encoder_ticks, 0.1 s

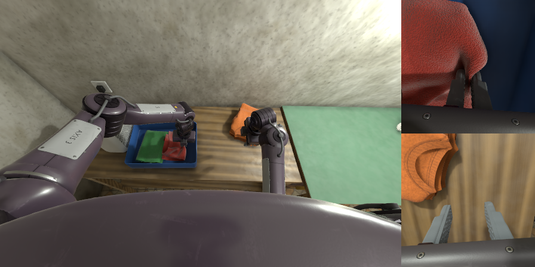R joints -4 -5 7 109 -27 -98 -71, 448 -214 152, 14 0 -99, -99 0 -14, 44. L joints 70 7 -119 58 -58 -6 -35, 487 95 15, 1 11 -99, -1 -99 -11, 8. Torso joints 844. Base. Head 0 60. Camera 120 0 778, 50 0 -87, 0 -100 0
2008,1990,2123,3292,1738,932,1243,44,2840,2130,690,2707,1389,1983,1654,8,844,0,0,2048,2047,2731

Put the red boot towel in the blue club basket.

2008,1989,2124,3292,1738,931,1243,44,2834,2122,693,2694,1394,1993,1649,29,844,0,0,2048,2048,2731
